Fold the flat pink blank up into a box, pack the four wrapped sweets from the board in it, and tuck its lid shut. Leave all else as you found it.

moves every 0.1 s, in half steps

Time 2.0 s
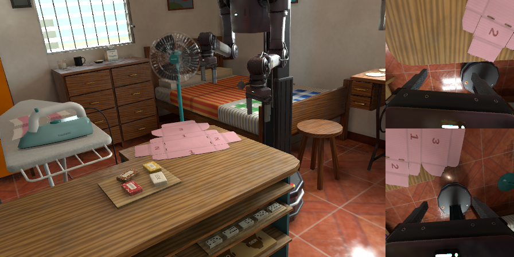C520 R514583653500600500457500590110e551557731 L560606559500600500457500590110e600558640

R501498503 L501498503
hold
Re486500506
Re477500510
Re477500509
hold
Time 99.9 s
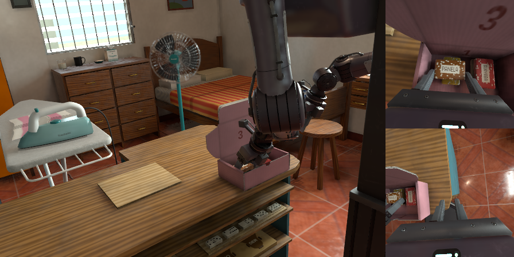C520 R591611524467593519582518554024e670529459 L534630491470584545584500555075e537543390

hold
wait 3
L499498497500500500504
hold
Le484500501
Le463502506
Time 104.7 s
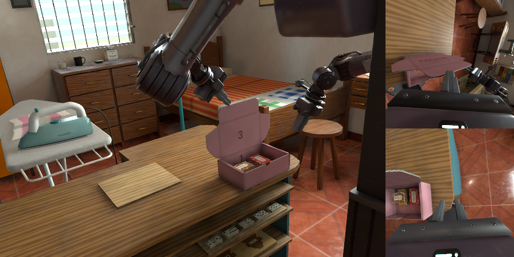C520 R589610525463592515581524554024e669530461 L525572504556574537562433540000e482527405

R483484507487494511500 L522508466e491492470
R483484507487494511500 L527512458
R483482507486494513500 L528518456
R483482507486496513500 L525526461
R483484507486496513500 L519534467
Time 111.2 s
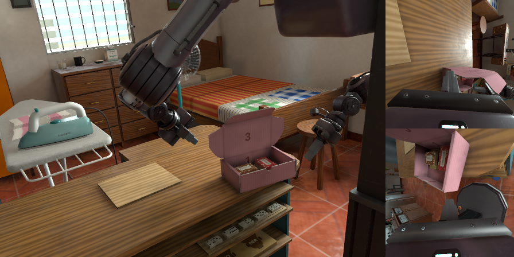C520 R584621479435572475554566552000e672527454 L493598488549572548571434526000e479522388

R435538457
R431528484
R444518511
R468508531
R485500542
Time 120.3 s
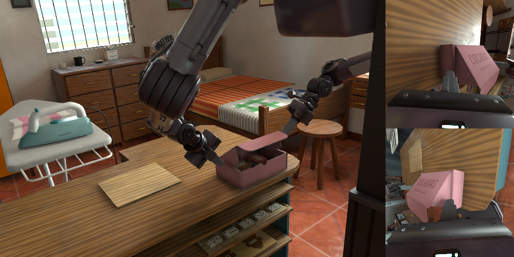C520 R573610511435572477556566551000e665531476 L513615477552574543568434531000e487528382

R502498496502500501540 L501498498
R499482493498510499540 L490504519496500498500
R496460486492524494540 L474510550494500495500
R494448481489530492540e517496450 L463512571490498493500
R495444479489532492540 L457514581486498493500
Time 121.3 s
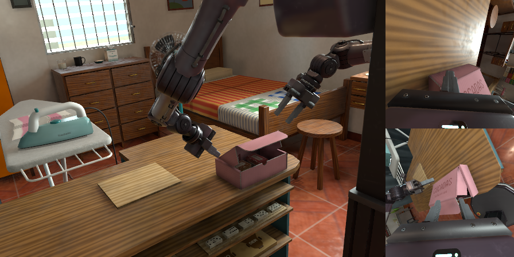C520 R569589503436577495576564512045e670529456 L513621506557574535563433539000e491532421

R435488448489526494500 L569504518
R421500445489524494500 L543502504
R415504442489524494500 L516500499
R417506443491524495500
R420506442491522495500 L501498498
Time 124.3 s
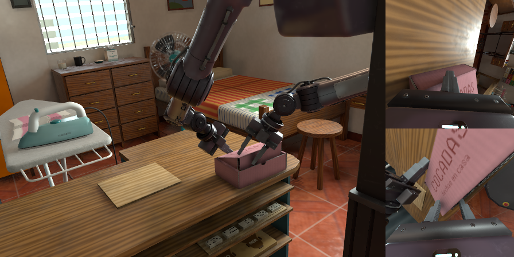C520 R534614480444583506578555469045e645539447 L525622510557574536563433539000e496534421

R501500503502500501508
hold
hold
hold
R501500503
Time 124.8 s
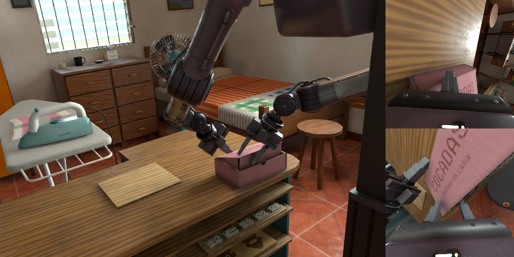C520 R534614480444583506577555469044e645539447 L525622510557574536563433539000e496534421

hold
hold
R506502492502500501513 L484482510498504499540
R510504481 L463460519497506501540
R515506476 L443442509497504505540
R516510474501500498500e512496499 L437438483494502511540e452476479
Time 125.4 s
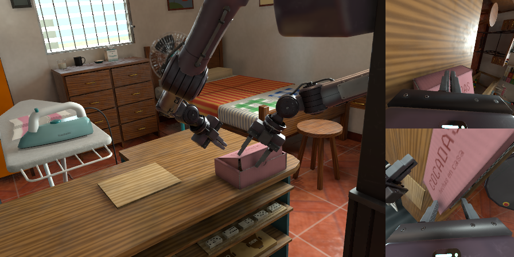C520 R535614477443582507577556469057e647539446 L517615512557576533565434539010e491530424

R513522480e503500504 L434434467493502514540
R506530489e494504503 L436434462490502515540
R503532495 L443442466491500513540
R501530498 L456456472494500511500
R502526501 L476476485
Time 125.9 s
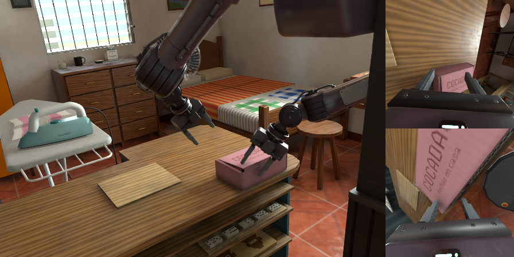C520 R537622474444583507578555469057e647539446 L501599504546584527573446542079e480524414

R502516501 L494490495
R504490497
R511462497
R529438501505492496500
R550428508507482490500
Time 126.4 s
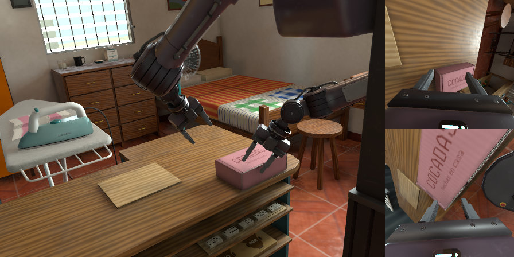C520 R539616474445583507579554472057e651537446 L500598504546584527573446542079e479524414

R561424514511478488500e559480524 L504500500499500502500
R562428519512478486500e556478527 L504500500
R554438517511480488500e545480521
R543450513507484490500e534482513
R527472505
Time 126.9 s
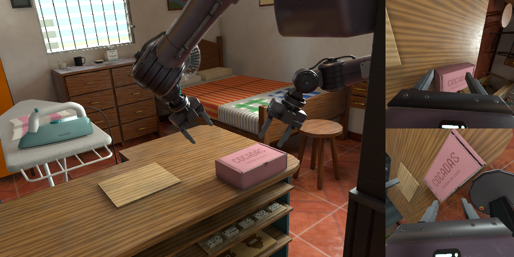C520 R554598478454589505588546492057e665532451 L500598504546585527573447543079e479524414

R508490502501498498500
hold
L501498498
hold
hold
R503500499 L502498501
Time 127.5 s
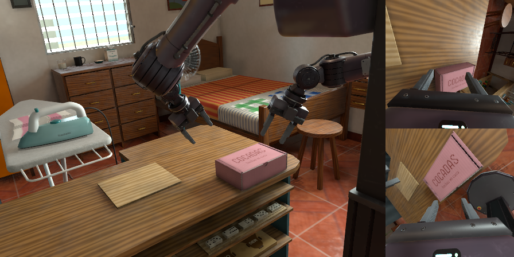C520 R555597479455589505589546493057e665531451 L500598504546585527573447543079e479524414

hold
R503500499
hold
hold
hold
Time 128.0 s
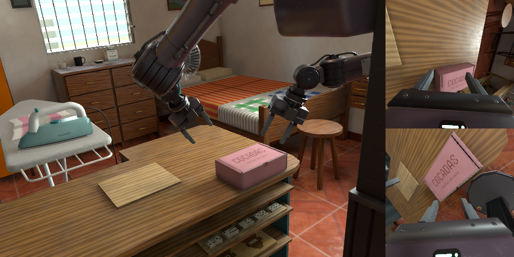C520 R555597479455589505589546493057e665531451 L500598504546585527573447543079e479524414

hold
hold
hold
hold
hold
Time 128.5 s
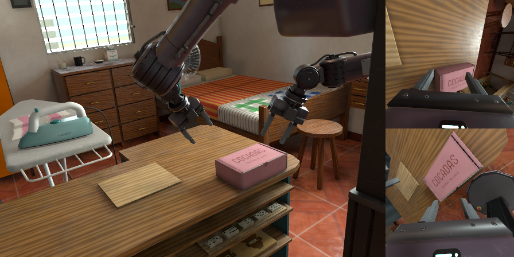C520 R555597479455589505589546493057e665531451 L500598504546585527573447543079e479524414

done
